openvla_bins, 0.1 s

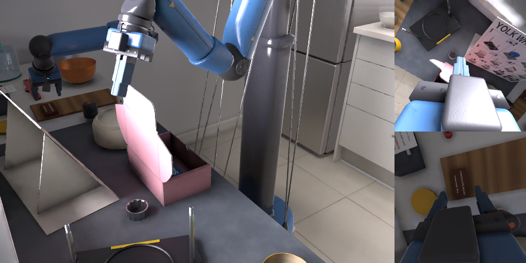R -537 -136 1345, -24 56 79, 86 -25 44, 68. L -163 -86 793, -24 97 10, -84 -26 48, 0. Base. Camera 1421, -1 -87 -48

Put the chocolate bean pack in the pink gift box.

127 130 131 128 128 128 185 128 128 128 128 128 128 0 128 128 128
